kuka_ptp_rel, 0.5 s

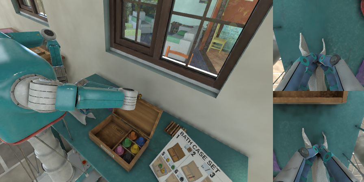R joints 61 40 -87 132 60 -84 -30, 252 -129 134, 0 1 -100, -71 71 1, 3, tips 0 -4 124, 5 0 127, 0 12 122, -14 0 123. L joints 82 32 -105 127 -114 66 163, 256 99 131, 0 0 -100, 69 72 0, 5, tips 0 5 123, 5 0 124, 0 -13 122, -12 0 122. Torso joints 571. Base. Camera -80 -699 811, 67 42 -61, 59 -80 10

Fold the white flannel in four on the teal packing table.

R: PTP_REL {A1 1.50, A2 -0.39, A3 1.51, A4 1.29, A5 2.30, A6 -1.41, A7 1.26}
R: GRIP(0.0)
L: PTP_REL {A1 1.32, A2 1.77, A3 1.21, A4 2.34, A5 1.61, A6 0.80, A7 0.00}
L: GRIP(0.0)
